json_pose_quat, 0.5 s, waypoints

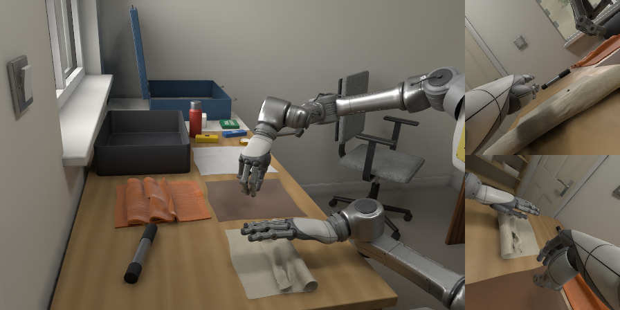R 676 -208 84, 6 6 -100, 71 70 9, 26, tips 15 29 134, 26 71 135, 7 72 135, -11 43 71. L 687 5 11, 59 -4 -80, -80 3 -59, 40, tips 30 -104 101, 29 -155 105, 5 -166 110, -19 -157 105. Base. Camera 989 695 551, -24 -90 -36, -97 24 5
{"right": {"position": [0.676, -0.208, 0.084], "rotation": [0.018, 0.388, 0.921, 0.039], "gripper": 0.026, "thumb": [0.015, 0.029, 0.134], "index": [0.026, 0.071, 0.135], "middle": [0.007, 0.072, 0.135], "ring": [-0.011, 0.043, 0.071]}, "left": {"position": [0.687, 0.005, 0.011], "rotation": [0.213, -0.656, 0.686, -0.229], "gripper": 0.040, "thumb": [0.030, -0.104, 0.101], "index": [0.029, -0.155, 0.105], "middle": [0.005, -0.166, 0.110], "ring": [-0.019, -0.157, 0.105]}, "base": [0.000, 0.000, 0.000]}

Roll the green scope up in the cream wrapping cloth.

{"right": {"position": [0.677, -0.208, 0.083], "rotation": [0.017, 0.388, 0.921, 0.039], "ring": [-0.011, 0.043, 0.072]}, "left": {"position": [0.684, 0.006, 0.007], "rotation": [0.194, -0.663, 0.692, -0.210], "ring": [-0.020, -0.156, 0.106]}}
